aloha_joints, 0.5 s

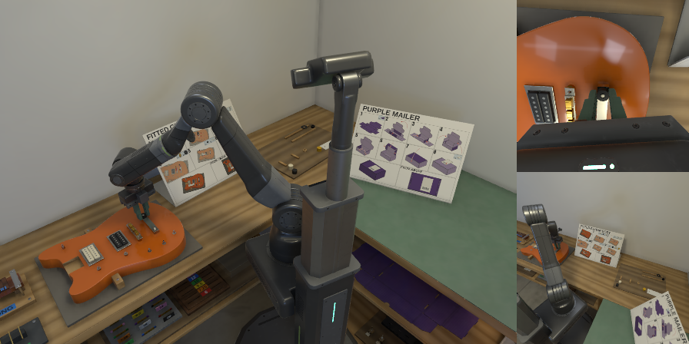R joints -63 40 81 0 59 39, 356 431 940, 0 -1 -100, 40 -91 0, 20. Torso joints 453. Base. Camera -783 451 1869, 75 -31 -59, -40 -91 -4
[-1.092, 0.698, 1.421, 0.002, 1.028, 0.674, 0.18, 0.453, 0.000, 0.000, 0.000]

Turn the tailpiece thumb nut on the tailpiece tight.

[-1.092, 0.696, 1.424, -0.005, 1.020, 0.863, 0.00, 0.453, 0.000, 0.000, 0.000]
